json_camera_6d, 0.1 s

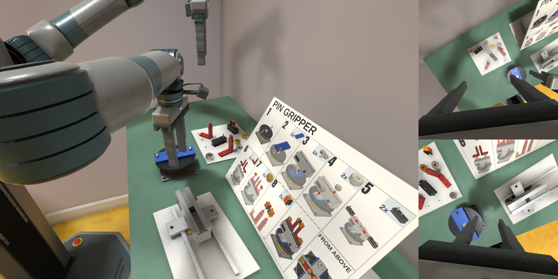R -92 46 654, 3 83 55, -25 54 -80, 59. L -24 -288 770, 3 84 55, -2 55 -84, 128. Base. Camera 519, -3 -84 -55
{"right": {"position": [-0.092, 0.046, 0.654], "rotation": [0.966, 0.114, -0.230, -0.255, 0.540, -0.802], "gripper": 0.059}, "left": {"position": [-0.024, -0.288, 0.770], "rotation": [0.999, -0.013, -0.035, -0.022, 0.547, -0.837], "gripper": 0.128}, "base": [0.000, 0.000, 0.000]}

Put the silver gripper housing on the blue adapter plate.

{"right": {"position": [-0.071, 0.081, 0.594], "rotation": [0.745, 0.344, -0.571, -0.666, 0.422, -0.615], "gripper": 0.059}, "left": {"position": [-0.024, -0.288, 0.770], "rotation": [0.999, -0.013, -0.035, -0.022, 0.547, -0.837], "gripper": 0.128}, "base": [0.000, 0.000, 0.000]}
